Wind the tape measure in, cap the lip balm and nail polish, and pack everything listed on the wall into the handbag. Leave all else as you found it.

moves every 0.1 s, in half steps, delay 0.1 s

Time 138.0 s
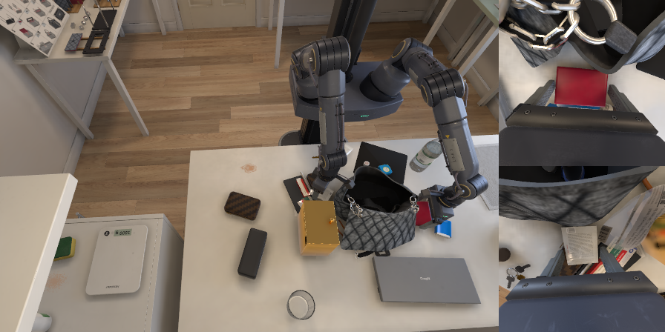C558 R566747378500600500445500416066e553622419 L658748355486599502516501599101e640645412

R502500501499500502497 L499500502500500500497
L499498502
R502500501500500500497 L501498503500500500497
hold
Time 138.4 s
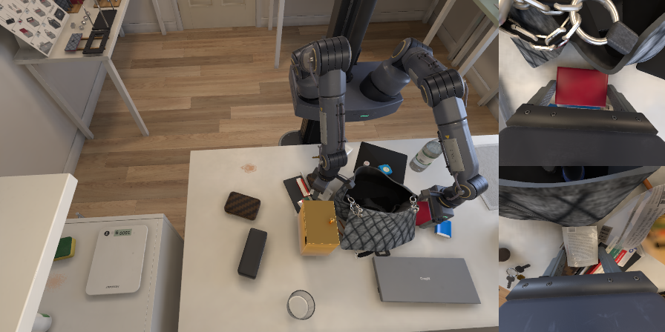C558 R566747378500600500445500416060e554622419 L658748354486599502516500599098e640645412

R499500502500500500497
hold
R499500502497500501497
hold
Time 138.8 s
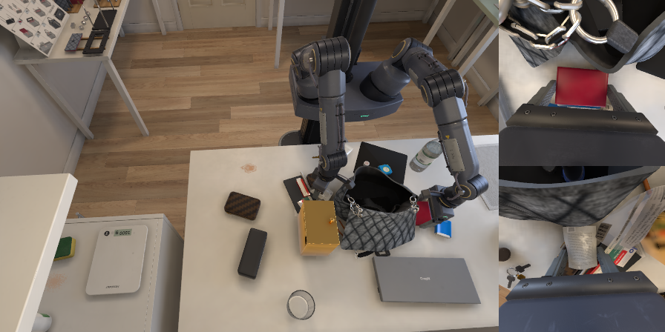C558 R566747379500600500445500416054e554622419 L658748355486599502516500599098e640645412

R500500500500500500497
hold
R500500500500500500497
hold
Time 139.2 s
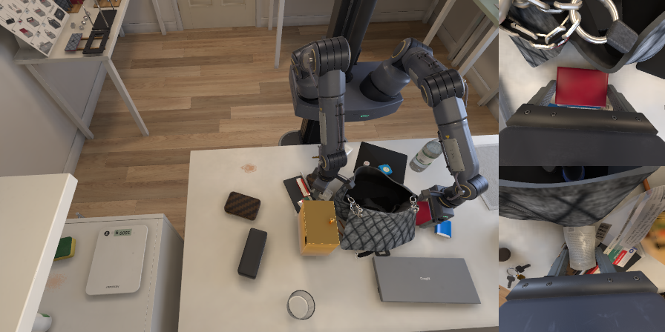C558 R566747378500600500445500416049e554622419 L658748355486599502516500599098e640645412

R501500503499500502497
hold
R501500503500500500497
hold
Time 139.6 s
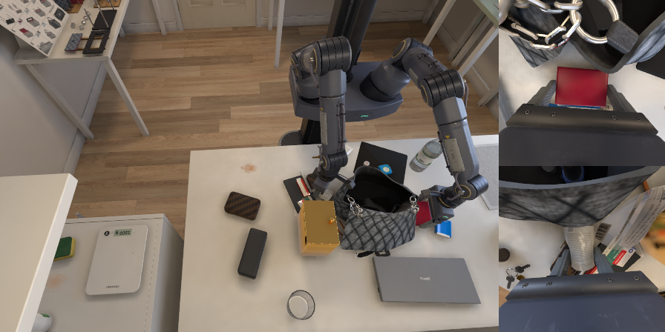C558 R566747378500600500445500416043e554622419 L658748355486599502516500599098e640645412

R499500502500500500497
hold
R499500502500500500497
hold
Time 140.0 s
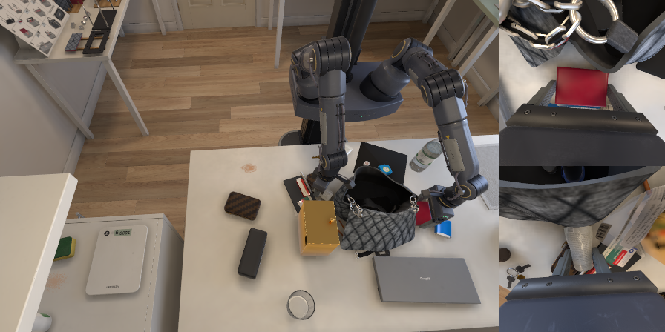C558 R566747378500600500445500416037e554622419 L658748355486599502516500599098e640645412

R500500500498500499497
hold
R499500502500500500497
hold
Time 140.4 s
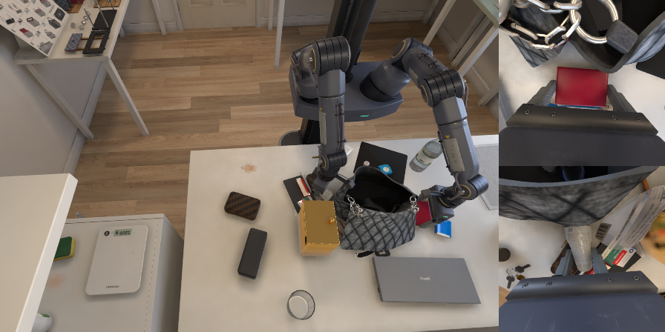C558 R566747378500600500445500416031e553622419 L658748355486599502516500599098e640645412

R501500503499500502497
hold
R501500503500500500497
hold
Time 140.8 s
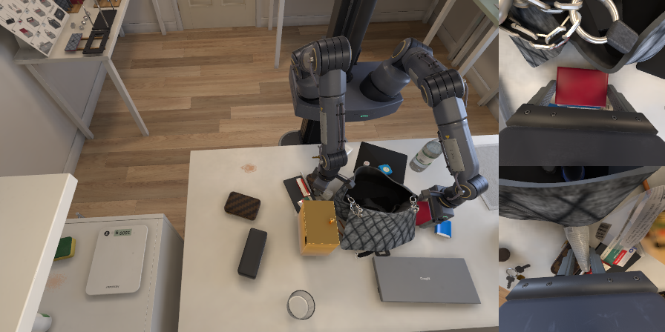C558 R566747379500600500445500416025e554622419 L658748355486599502516500599098e640645412

R500500500500500500497
hold
R500500500500500500497
hold
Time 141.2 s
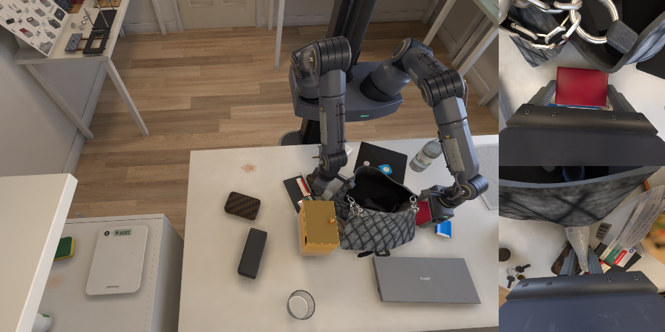C558 R566747378500600500445500416019e554622419 L658748355486599502516500599098e640645412

R499500502500500500497
hold
R499500502500500500497
hold
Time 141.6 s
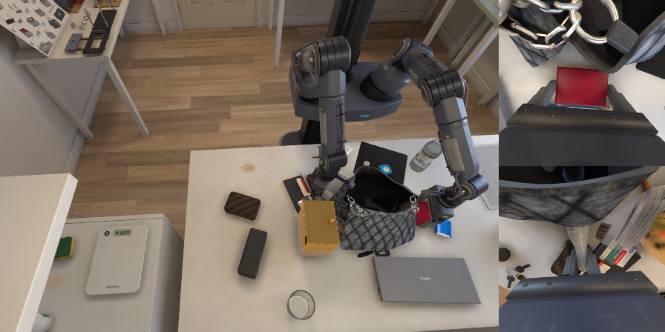C558 R566747378500600500445500416013e554622419 L658748355486599502516500599098e640645412

R502500501500500500497
hold
R501500503497500501497
hold
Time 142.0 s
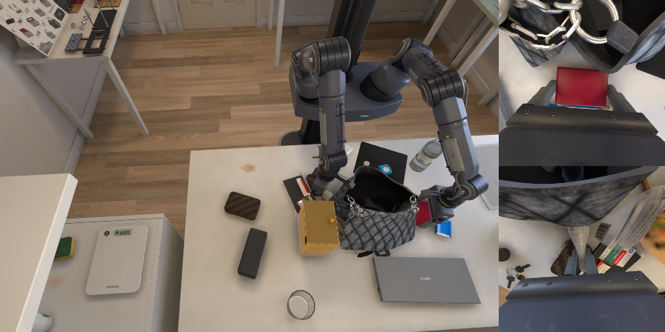C558 R566747378500600500445500416007e554622419 L658748355486599502516500599098e640645412

R501500503500500500497
hold
R500498500
R500482500
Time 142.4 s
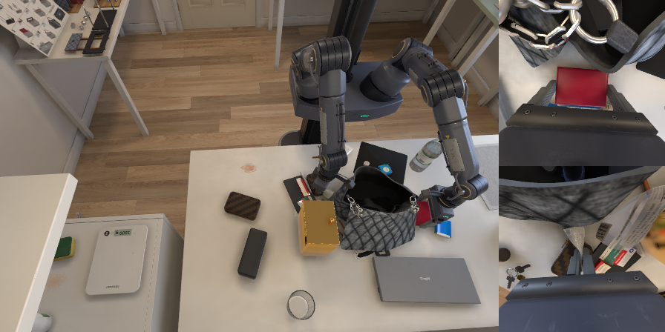C558 R566747378500600500445500416004e554622419 L658748355486599502516500599098e640645412

R499462502
R501440503500500500507
R501430503
R502436501
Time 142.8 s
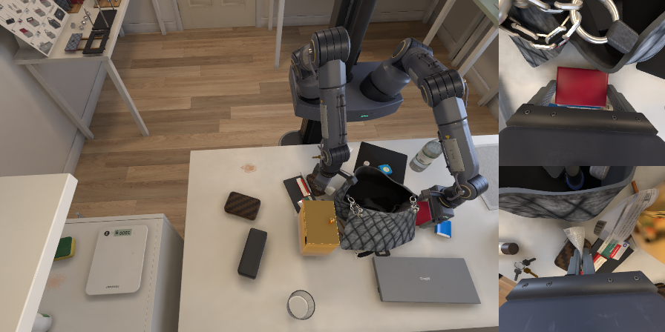C558 R566737379500600500445500416004e552616425 L658748355486599502516500599098e640645412

R502448501
R500472500
R500488500
hold
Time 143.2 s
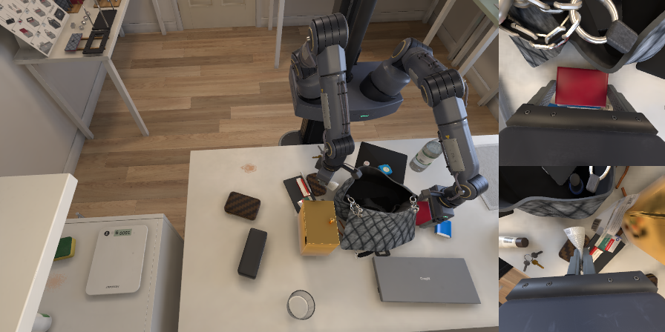C558 R566730378500600500445500416004e551612429 L658748355486599502516500599098e640645412

hold
hold
hold
R498500503
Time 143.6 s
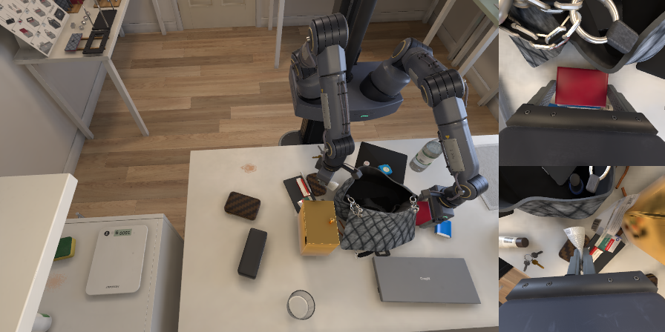C558 R566730378500600500445500416004e551612429 L658748355486599502516500599098e640645412

hold
hold
hold
R507474500500496500500
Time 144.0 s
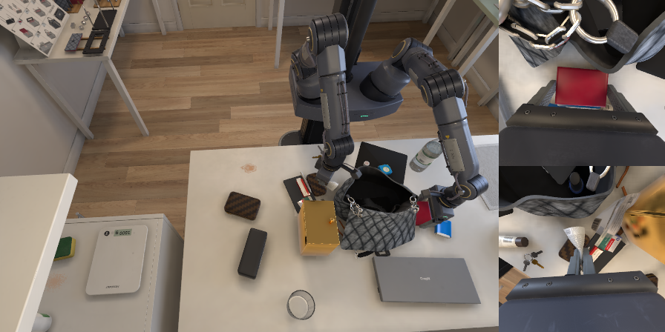C558 R566730379500600500445500416004e551612429 L658748355486599502516500599098e640645412

R518446497500492500500
R537418489500484500500
R556410484500476500500
R580426475500466500500
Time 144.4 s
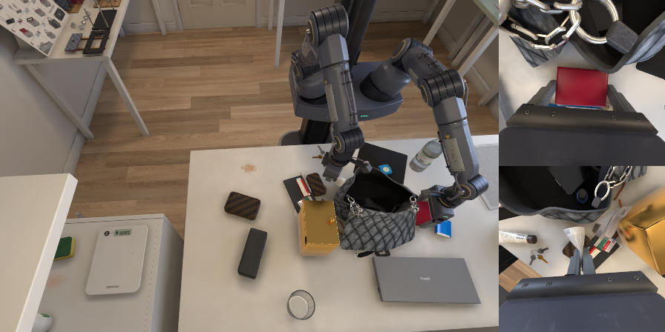C558 R573715376500600500455500411004e551608434 L658748355486599502516500599098e640645412

R600450469500458500500
R614474465500452500500e558528469
R619488464500448500500 Le507500500
R615498466500450500500
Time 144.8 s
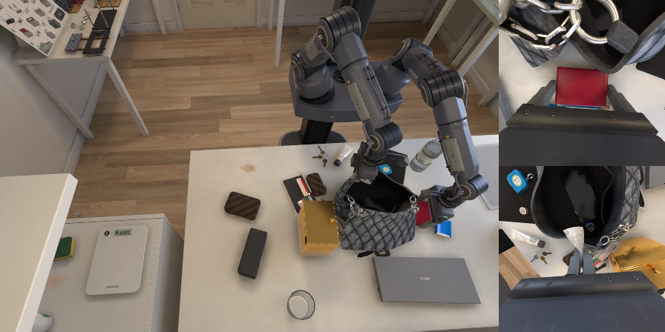C558 R595708368499600500487500401004e562613429 L658748355486599502516500599098e640645412

R605506469498456499500
R572520480498468499500
R536534491498484499500
R508526498
